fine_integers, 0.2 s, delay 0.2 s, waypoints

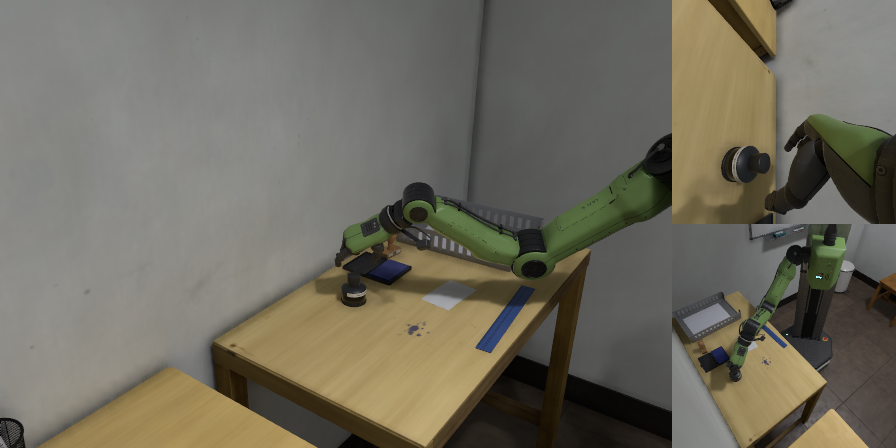R 650 -405 103, 6 -56 -83, 99 11 0, 45, tips 15 5 124, 15 88 125, 6 44 74, -10 40 66. Camera 869 824 735, -13 -91 -40, -99 14 0
64973,-40499,10281,17686,19679,-5386,4548,1459,544,12435,1468,8821,12507,630,4363,7377,-1000,4020,6559

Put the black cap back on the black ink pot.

60990,-38899,16269,17590,19737,-5336,4723,1469,412,12411,1471,8919,12481,631,4387,7343,-1001,4019,6524
